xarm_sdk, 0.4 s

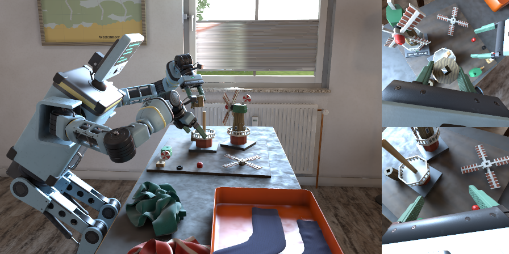R 606 -94 132, 49 41 -77, 65 -76 2, 110. L 602 103 240, 37 -42 -83, -75 -66 1, 55. Base. Camera 730 -1661 573, -9 96 -26, 100 9 -1
right.set_servo_cartesian([606.5, -94.2, 131.8, 178.8, -39.8, 41.6])
right.set_gripper_position(850)
left.set_servo_cartesian([601.9, 102.7, 240.2, 179.6, -34.1, -48.4])
left.set_gripper_position(424)
base.move(0.0, 0.0, 0.0)

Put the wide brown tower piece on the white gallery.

right.set_servo_cartesian([606.4, -94.2, 131.9, 178.8, -39.8, 41.6])
left.set_servo_cartesian([630.0, 66.0, 234.9, 178.7, -33.5, -47.9])
left.set_gripper_position(292)
base.move(-0.2, -0.2, 0.0)
